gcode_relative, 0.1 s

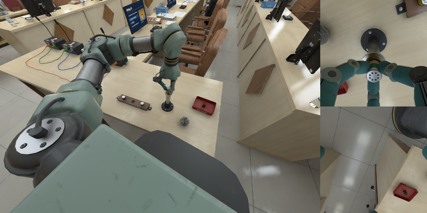R 380 -347 357, 0 0 -100, 0 100 0, 142, tips 0 -82 147, 71 41 147, -71 41 147. L 461 210 167, 1 0 -100, -30 95 -1, 15, tips 0 16 146, 13 -7 146, -14 -8 146. Base. Head 31 54. Camera 89 37 568, 50 31 -81, 52 -86 0

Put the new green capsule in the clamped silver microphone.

T2 G91 G1 X0.8 Y-0.6 Z-0.8 A0.0 B0.0 C0.0 S0.7
